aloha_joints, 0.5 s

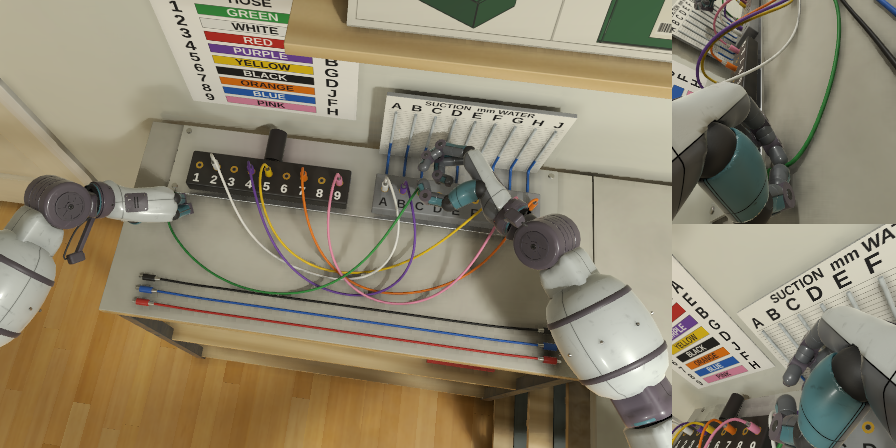R joints 107 44 -71 83 111 -27 39, 938 -78 144, -1 92 -39, 100 1 0, 3, tips 24 42 133, 27 76 135, 9 54 93. L joints 101 62 -65 82 107 -56 -74, 853 406 3, 37 3 -93, -23 97 -6, 0, tips 23 -49 133, 28 -66 135, 9 -54 84. Torso joints 292. Base. Camera 478 -9 1094, 34 6 -94, 16 -99 -1
[1.757, 1.080, -1.129, 1.440, 1.871, -0.969, -1.291, 0.00, 0.023, -0.049, 0.133, 0.028, -0.066, 0.135, 0.009, -0.054, 0.084, 1.863, 0.773, -1.242, 1.444, 1.936, -0.463, 0.676, 0.02, 0.024, 0.042, 0.133, 0.027, 0.076, 0.135, 0.009, 0.054, 0.093, 0.292, 0.000, 0.000, 0.000]

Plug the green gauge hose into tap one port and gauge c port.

[1.768, 1.084, -1.123, 1.450, 1.864, -0.982, -1.276, 0.00, 0.027, -0.067, 0.122, 0.032, -0.049, 0.124, 0.009, -0.055, 0.080, 1.863, 0.774, -1.242, 1.446, 1.935, -0.462, 0.677, 0.02, 0.024, 0.041, 0.133, 0.026, 0.076, 0.135, 0.008, 0.054, 0.093, 0.292, 0.000, 0.000, 0.000]
